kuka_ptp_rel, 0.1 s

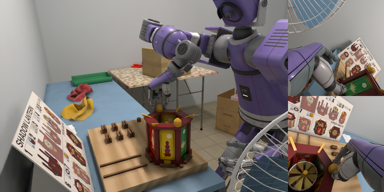R joints 135 18 -103 120 -106 100 -48, 443 -21 193, 0 0 -100, 85 -52 1, 9, tips 9 30 125, 19 62 125, 7 45 70, -10 42 61. L joints -22 13 26 134 100 -28 18, 340 229 113, 56 -82 -7, -81 -57 11, 70, tips 15 -4 124, 21 -89 126, 4 -89 125, -12 -90 122. Torso joints 422. Base. Camera 751 644 486, -33 -89 -32, -93 37 -5

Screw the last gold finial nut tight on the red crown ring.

R: GRIP(0.0)
L: GRIP(69.7)
